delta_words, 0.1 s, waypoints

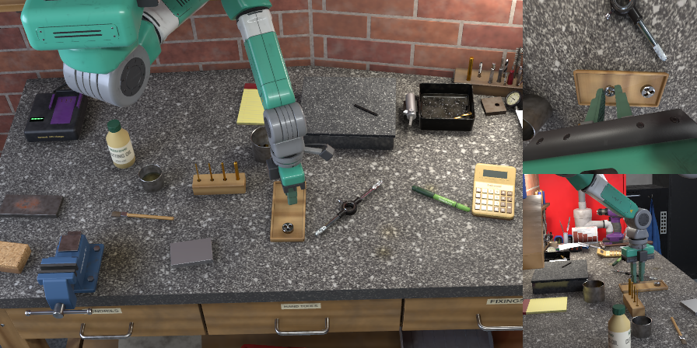R -43 1334 1168, 0 100 1, 20 1 -98, 19. Base. Camera 1372, -6 73 68, 100 8 0

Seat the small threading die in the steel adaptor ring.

R right 35 up 19 near 6 tipaway 0 close 12 B500500500
